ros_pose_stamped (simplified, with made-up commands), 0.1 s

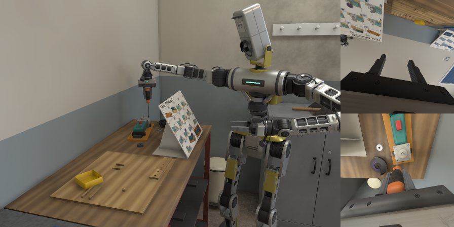R 176 -683 209, 0 1 -100, 60 -80 -1, 29. L 409 47 215, 50 -87 0, 87 50 -1, 60. Base. Camera 1433 539 584, -74 -61 -27, -63 77 -1
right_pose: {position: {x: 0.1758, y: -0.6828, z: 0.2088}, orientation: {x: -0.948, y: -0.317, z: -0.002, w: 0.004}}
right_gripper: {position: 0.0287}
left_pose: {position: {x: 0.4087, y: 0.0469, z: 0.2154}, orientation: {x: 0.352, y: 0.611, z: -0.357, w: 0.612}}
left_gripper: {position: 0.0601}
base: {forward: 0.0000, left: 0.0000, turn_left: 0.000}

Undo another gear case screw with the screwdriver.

right_pose: {position: {x: 0.1755, y: -0.6830, z: 0.2068}, orientation: {x: -0.837, y: -0.548, z: -0.007, w: 0.005}}
right_gripper: {position: 0.0000}
left_pose: {position: {x: 0.4090, y: 0.0464, z: 0.2157}, orientation: {x: 0.352, y: 0.612, z: -0.357, w: 0.612}}
